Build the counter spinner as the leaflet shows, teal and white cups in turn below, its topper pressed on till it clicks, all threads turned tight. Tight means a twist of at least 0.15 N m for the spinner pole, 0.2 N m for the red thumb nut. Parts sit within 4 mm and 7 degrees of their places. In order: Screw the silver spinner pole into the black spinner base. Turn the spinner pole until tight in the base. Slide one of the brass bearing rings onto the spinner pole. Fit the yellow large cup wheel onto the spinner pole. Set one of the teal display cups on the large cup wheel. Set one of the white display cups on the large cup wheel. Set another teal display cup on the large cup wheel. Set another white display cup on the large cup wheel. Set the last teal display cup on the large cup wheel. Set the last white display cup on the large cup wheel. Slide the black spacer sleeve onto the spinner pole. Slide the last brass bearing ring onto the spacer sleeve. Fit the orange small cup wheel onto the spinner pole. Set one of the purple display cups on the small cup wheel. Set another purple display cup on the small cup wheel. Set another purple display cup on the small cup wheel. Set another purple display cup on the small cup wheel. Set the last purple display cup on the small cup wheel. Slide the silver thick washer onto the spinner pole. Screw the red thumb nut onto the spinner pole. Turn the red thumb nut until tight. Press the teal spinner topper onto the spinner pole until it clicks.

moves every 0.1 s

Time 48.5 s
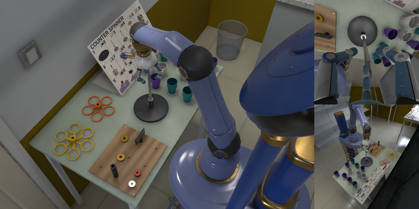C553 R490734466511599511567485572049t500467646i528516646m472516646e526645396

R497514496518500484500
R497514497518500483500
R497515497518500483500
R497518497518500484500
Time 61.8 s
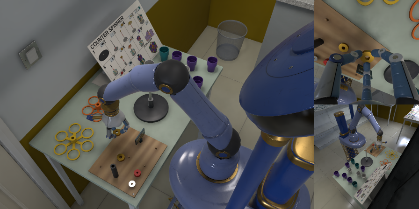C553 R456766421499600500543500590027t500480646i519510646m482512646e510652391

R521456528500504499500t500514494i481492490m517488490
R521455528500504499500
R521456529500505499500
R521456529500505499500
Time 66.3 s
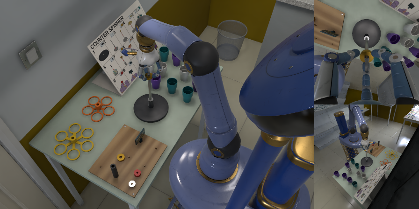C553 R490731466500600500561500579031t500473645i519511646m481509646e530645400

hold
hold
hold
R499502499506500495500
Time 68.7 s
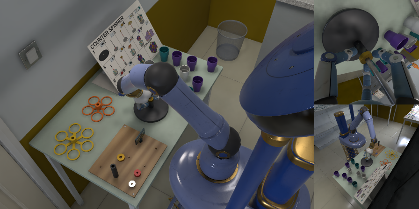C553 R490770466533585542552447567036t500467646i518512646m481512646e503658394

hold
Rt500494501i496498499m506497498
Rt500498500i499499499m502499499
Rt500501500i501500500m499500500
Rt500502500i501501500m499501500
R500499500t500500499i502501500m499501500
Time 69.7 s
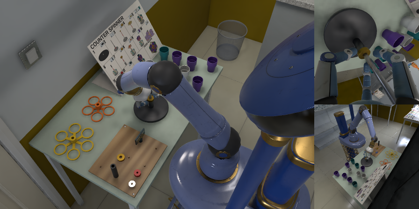C553 R489765465532585542552447567040t500467646i521514646m478514646e506656393

R481491478i506502500m495502500
R472495469
R463499465498499500500m498501500
R459502466495498502500t500499500e492506495
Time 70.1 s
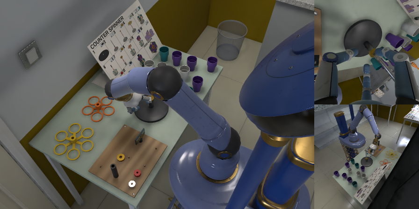C553 R478763454532585541552448568046t500469646i527516646m473516646e504656388

R455505470490497506500i501500500e494505505
R454507475485496509500e496505514
R452508479480496512500
R452509481478495515500
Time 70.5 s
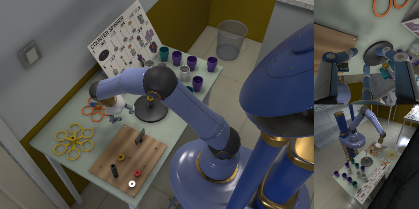C553 R458766442521594526553467578048t500468646i527516646m473516646e502659392

R450509483479495515500
R450509483482494513500
R449509482488494510500
R449509482493495507500
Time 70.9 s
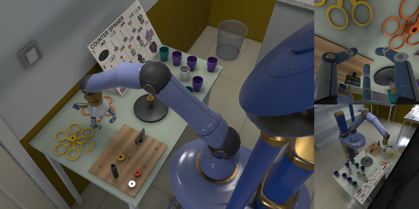C553 R437770434503600503549496587048t500468646i527516646m473516646e497665401

R449510481497495503500
R449510482499494502500
R450510481500494501500
R454509483500495501500
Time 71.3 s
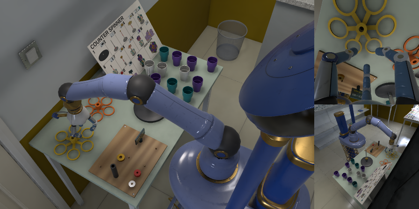C553 R416773426501600500542499591048t500468646i527516646m473516646e486679400

R463508487500496501500
R474505491
R487503495
R496501499
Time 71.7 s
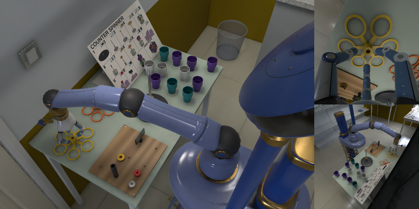C553 R404776421501600500539500592048t500468646i527516646m473516646e479692399

R500500501500499501500
hold
hold
R499507503t500502500i498499500m502499500
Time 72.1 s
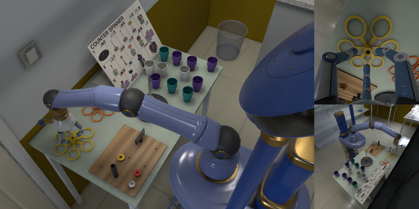C553 R404776421500600500538500592048t500468646i527516646m473516646e479691399

R499514504t500504500i496498500m504497500
R499517503t500504500
R500515501t500504500i496498500m504498500
R500510500t500504500i496498500m504498500
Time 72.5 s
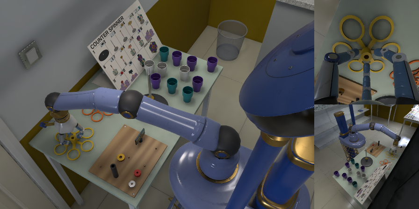C553 R404782423500600500538500592039t500472646i524514646m477514646e478695400

Rt500504500i496498500m504498500
Rt500504500i496498500m504498500
R501499500t500504500i496498500m504498500
Rt500504500i496498500m504498500
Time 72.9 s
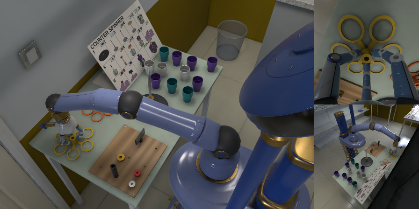C553 R404783422500600500538500592029t500477646i519511646m481511646e478695400

Rt500504500i496498500m504497500
Rt500504500i496498500m504497500
Rt500501500i500499500m501499500
R500498501t500506497i493495496m508495496
R501490501t500511495i486491492m515491492
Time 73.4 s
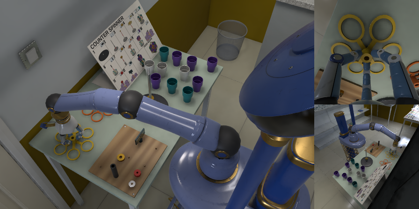C553 R404783423500600500538500592024t500480647i517510647m483510647e478695400

R503479502t500515493i481489489m519489489
R510468505500501500500i482490490
R518461509500502500500t500509496i488494494m512493493
R526459513500502500500t500510495i487494493m513493492
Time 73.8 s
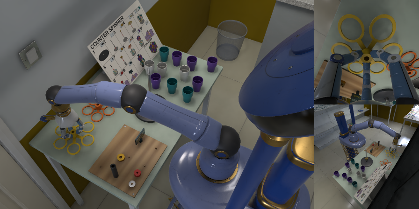C553 R408771425500600500539500592022t500481646i516509646m484509646e482686400

R531459516500502500500t500512494i485492492m515491491
R532460517500502499500t500513494i483491491m517490491
R532460517500502499500t500514494i482490490m518490490
R532460517500502499500
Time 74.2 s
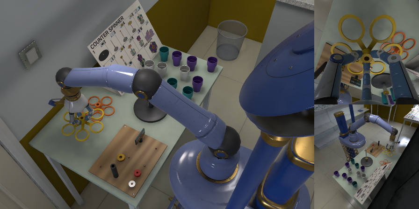C553 R420755431499600500542500591021t500481646i516509646m484509646e493669401

R533460517499502499500
R533460517499502499500
R533460518500502499500
R534461517500503499500
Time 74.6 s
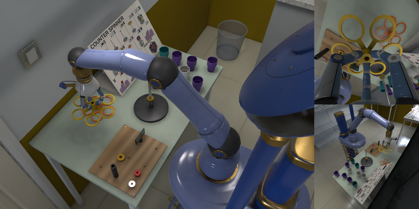C553 R434738438499600500544500590021t500481646i516509646m484509646e505658401

R534462517
R534463518500502499500
R535463519500502499500
R537465520500503499500
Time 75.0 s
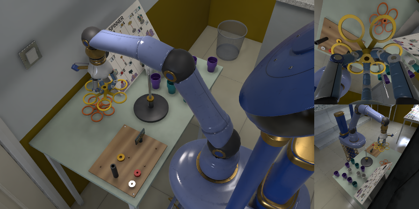C553 R448722446499600500547500588021t500481646i516509646m484509646e516651400

R539468520500503499500
R541473521500502499500
R543477523500502499500
R544483524499503499500
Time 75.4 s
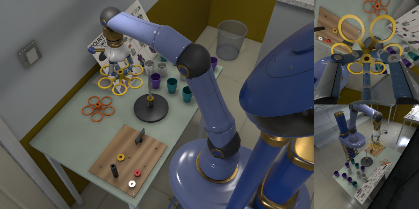C553 R465711454499600500550500586021t500481646i516509646m484509646e526646400

R545488524499503499500
R544493523500502499500t500511495i485492492m515491492
R540497521501502499500t500513494i483491491m517490491
R532500517t500511495i485492492m515491492
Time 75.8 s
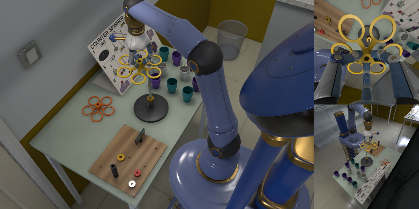C553 R483707464500600500554500584021t500481646i516509646m484509646e534644400

R523500512500501500500t500510495i487493493m513493493
R512500506t500509496i488494494
hold
R500500500500500499500
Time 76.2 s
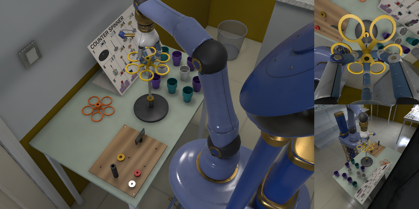C553 R490708467499600500554500584022t500481646i516510646m484509646e536643400

hold
R500501500
R500508499
R500517498500500499500
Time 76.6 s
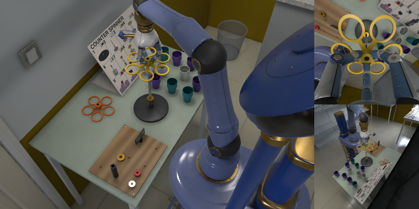C553 R490709467500600500554500584022t500481646i516510646m484510646e536643400

R500522499
R500523500t500511495i486493492m514492492
R500522500t500512494i484492491m516491491
R500519500t500514493i482491490m518490489
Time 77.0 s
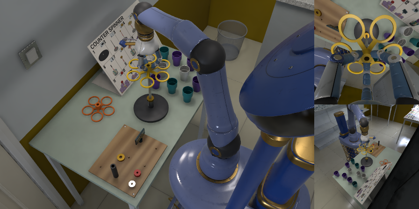C553 R490719467501600500554500584022t500481646i516510646m484509646e535644400

R500513500m518490490
R500508500t500513494
hold
R500501500
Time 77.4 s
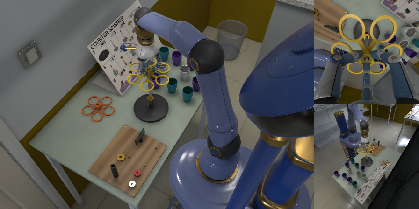C553 R490723467501600500554500584021t500481646i516510646m484509646e534644401

hold
hold
R500507500t500512494i484491491m517491490
R500516500t500511495i486492493m515492492
R500519500t500509496i487493494m514493493
